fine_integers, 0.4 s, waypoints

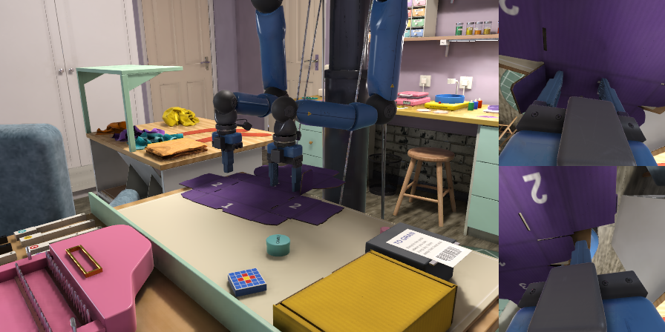R 370 -184 31, 0 0 -100, 0 -100 0, 0. L 374 51 24, 0 0 -100, 0 -100 0, 70. Base. Camera 1289 713 423, -72 -63 -29, -65 76 -3
37042,-18373,3092,-31389,-27,-21,0,37383,5119,2382,31410,4,62,6956,0,0,0

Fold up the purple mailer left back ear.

37256,-18374,2517,-31385,-24,10,0,37420,5128,1665,31368,7,50,6961,2,-2,-3
